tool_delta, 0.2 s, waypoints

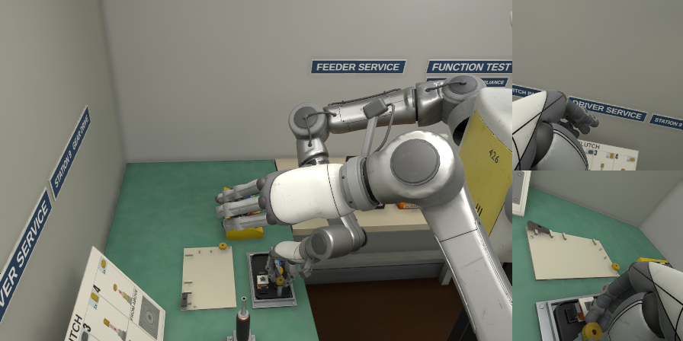R 103 901 799, -3 100 1, -76 -3 65, 16, tips 16 34 134, 26 66 135, 7 66 135, -11 47 60. L 26 382 495, -33 67 67, 91 3 41, 104, tips 9 10 133, 25 -112 135, 7 -113 135, -11 -113 131. Camera 1776, 2 56 83, 100 -4 0

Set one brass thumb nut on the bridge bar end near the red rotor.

R501498500499497543485t500506498i499498499m500497499r500500500 L500500500500500500500
